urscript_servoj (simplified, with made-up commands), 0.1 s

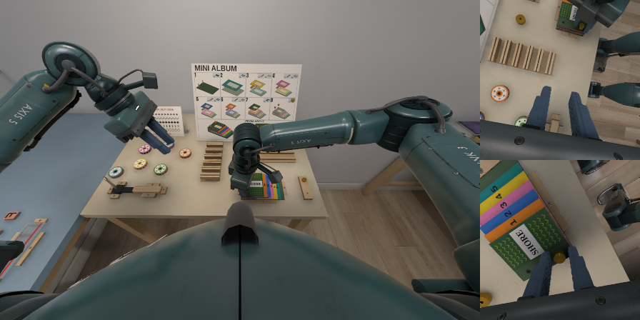R joints 83 19 -101 107 -100 80 -160, 366 -15 843, 0 0 -100, -94 34 0, 25. L joints 59 55 -42 115 -82 96 -35, 405 191 1002, 0 -43 -90, -100 0 0, 26. Torso joints 370. Base. Head 0 50. Camera 106 0 1294, 64 0 -76, 0 -100 0
right: servoj([1.4557, 0.3285, -1.7560, 1.8753, -1.7415, 1.3885, -2.7974])
right: rq_move(198)
left: servoj([1.0275, 0.9654, -0.7380, 2.0089, -1.4283, 1.6726, -0.6053])
left: rq_move(194)
set_torso([0.370])
set_base([0.000, 0.000, 0.0000])
set_head([-0.0005, 0.8709])

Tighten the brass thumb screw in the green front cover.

right: servoj([1.4396, 0.3318, -1.7391, 1.8767, -1.7539, 1.4036, -2.5027])
right: rq_move(237)
set_head([0.0022, 0.8701])
